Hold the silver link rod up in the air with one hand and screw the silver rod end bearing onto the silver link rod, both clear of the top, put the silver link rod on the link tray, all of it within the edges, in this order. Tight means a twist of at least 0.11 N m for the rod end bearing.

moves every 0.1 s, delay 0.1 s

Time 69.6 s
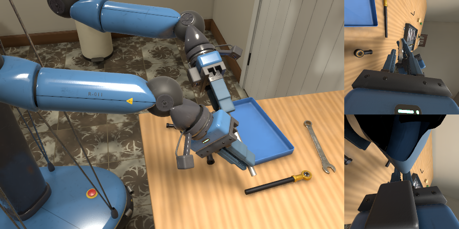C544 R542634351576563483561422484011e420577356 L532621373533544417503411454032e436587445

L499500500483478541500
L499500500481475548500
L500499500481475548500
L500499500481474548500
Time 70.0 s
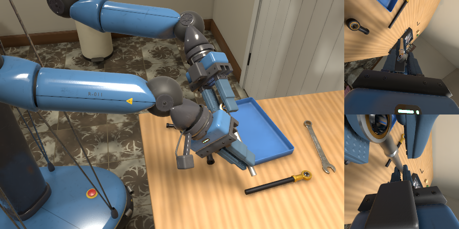C544 R542634351576563483561422484011e420577356 L532621373533544417571430491032e436587445

L500500501480474548500
L499500500480474548500
L500499500481474548500
L500499500481475548500
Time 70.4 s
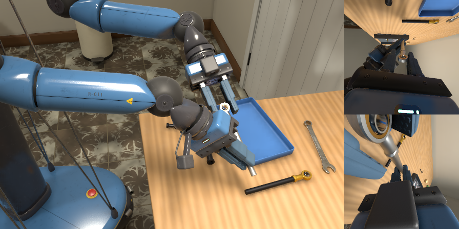C544 R542634351576563483561422484011e420577356 L532621373534544417593501538032e436587445

L500500500480475548500
L500500500480474548500
L499500500480474548500
L499499500480475549500
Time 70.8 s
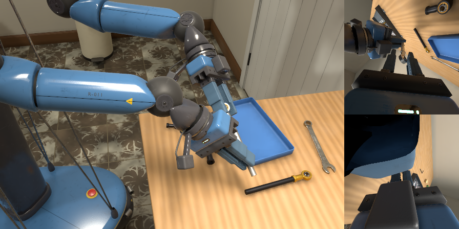C544 R542634351576563483561422484011e420577356 L532621373534544417544571555032e436587445

L500499500480475548500
L500499500481474548500
L499500500481474549500
L500500500480475548500
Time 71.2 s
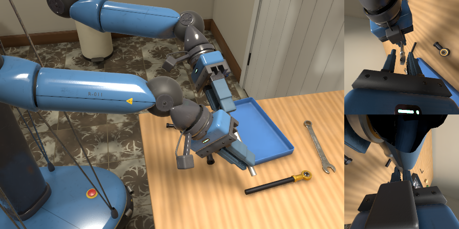C544 R542634351576563483561422484011e420577356 L532621373533545417462587532032e436587445

L500500500480474548500
L499499500480474548500
L499499500480475548500
L500500501480475548500
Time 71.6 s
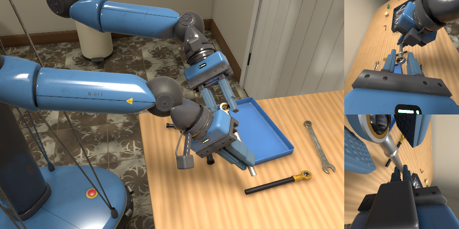C544 R542634351576563483561422484011e420577356 L532621373533544416409538484032e436587445

L500500500481474548500
L500500500481474548500
L500499500481475548500
L499499500480475548500
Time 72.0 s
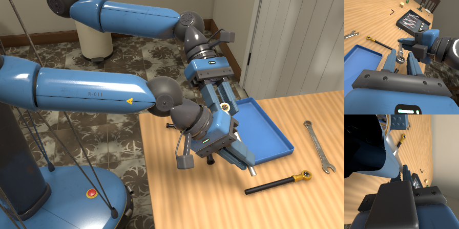C544 R542634351576563483561422484011e420577356 L532621373533544417424460449032e436587445

L499500500482476545468
L499500500489485528500
L500499500496495509500
hold
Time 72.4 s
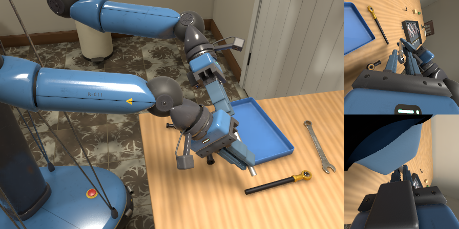C544 R542634351576563484561422484011e420577356 L532621373533544417462425445013e436587445

hold
hold
hold
hold
L499499499508511480500
